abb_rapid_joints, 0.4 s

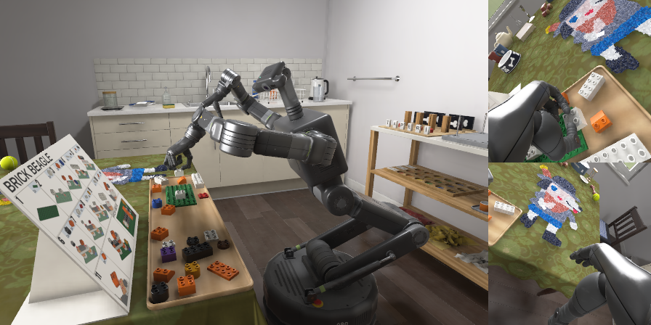R joints 146 62 -79 120 -87 99 -121, 474 -244 206, 0 0 -100, 100 0 0, 96, tips 15 -12 123, 21 106 124, 4 106 125, -13 107 122, -28 104 102. L joints 127 27 -91 102 68 -89 83, 608 63 63, 0 0 -100, -99 -13 0, 7, tips 17 -30 107, 18 -62 108, 7 -44 64, -10 -41 57, -22 -41 52. Torso joints 67. Base. Camera 507 1195 403, -13 -96 -27, -99 14 -2
T_ROB_R: MoveAbsJ [146.3,61.7,-78.6,120.2,-86.5,98.5,-121.4], vmax, fine, tool0;
T_ROB_R: g_MoveTo 96.0;
T_ROB_R: Set_thumb [15.0,-12.0,123.1];
T_ROB_R: Set_index [21.1,105.7,124.2];
T_ROB_R: Set_middle [4.0,106.3,125.3];
T_ROB_R: Set_ring [-12.5,106.7,121.6];
T_ROB_R: Set_little [-28.1,104.4,102.2];
T_ROB_L: MoveAbsJ [127.0,26.6,-90.8,102.2,67.7,-88.5,82.9], vmax, fine, tool0;
T_ROB_L: g_MoveTo 7.5;
T_ROB_L: Set_thumb [17.3,-30.3,106.8];
T_ROB_L: Set_index [18.3,-61.7,108.0];
T_ROB_L: Set_middle [6.5,-43.9,63.5];
T_ROB_L: Set_ring [-9.7,-41.4,57.1];
T_ROB_L: Set_little [-21.7,-41.4,51.9];
Set_torso [66.7];
Set_base [0.0,0.0,0.0];

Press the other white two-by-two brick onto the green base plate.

T_ROB_R: MoveAbsJ [146.3,61.8,-78.6,120.1,-86.5,98.5,-121.5], vmax, fine, tool0;
T_ROB_L: MoveAbsJ [125.3,34.8,-92.9,106.6,65.4,-85.0,80.4], vmax, fine, tool0;
T_ROB_L: g_MoveTo 0.0;
T_ROB_L: Set_thumb [18.1,-37.5,102.8];
T_ROB_L: Set_index [19.9,-52.1,103.2];
T_ROB_L: Set_middle [6.5,-44.9,62.7];
T_ROB_L: Set_ring [-10.7,-42.4,56.2];
T_ROB_L: Set_little [-21.5,-41.9,51.3];
Set_base [0.1,0.0,0.0];
